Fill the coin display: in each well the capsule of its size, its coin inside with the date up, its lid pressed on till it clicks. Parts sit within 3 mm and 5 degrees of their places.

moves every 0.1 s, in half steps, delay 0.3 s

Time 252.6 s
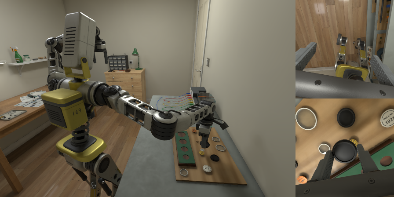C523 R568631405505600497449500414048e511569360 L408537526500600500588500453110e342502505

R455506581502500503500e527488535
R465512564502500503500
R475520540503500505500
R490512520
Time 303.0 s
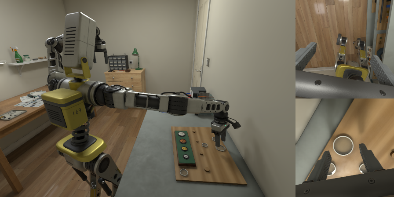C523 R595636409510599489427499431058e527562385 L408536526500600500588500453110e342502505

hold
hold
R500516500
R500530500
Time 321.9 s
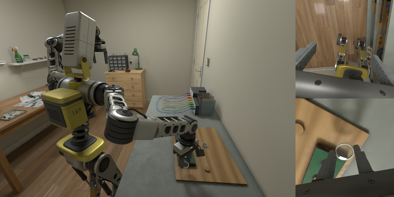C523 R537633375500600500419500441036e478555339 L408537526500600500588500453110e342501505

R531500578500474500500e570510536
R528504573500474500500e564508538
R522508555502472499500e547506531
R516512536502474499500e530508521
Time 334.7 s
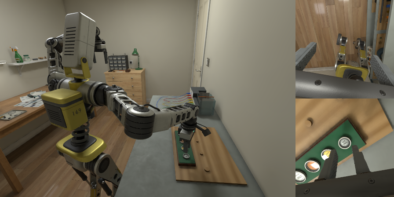C523 R543625391500600500449500414045e491556344 L408536526500600500588500453110e342502505

R500474500
R500492500
hold
hold
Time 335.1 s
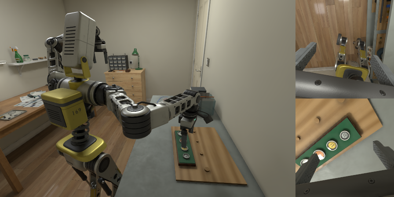C523 R543611391500600500449500414110e489554343 L408536526500600500588500453110e342502505

hold
hold
hold
hold
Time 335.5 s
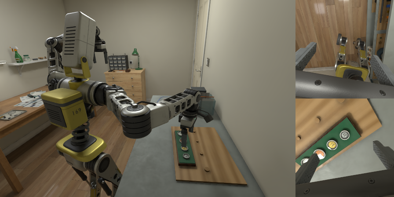C523 R543611391500600500449500414110e489554343 L408536526500600500588500453110e342502505

hold
hold
hold
hold
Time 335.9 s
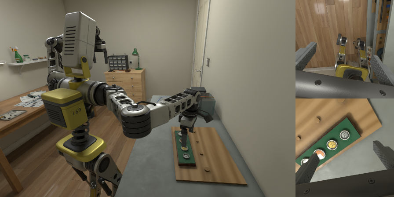C523 R543611391500600500449500414110e489554343 L408536526500600500588500453110e342502505

done
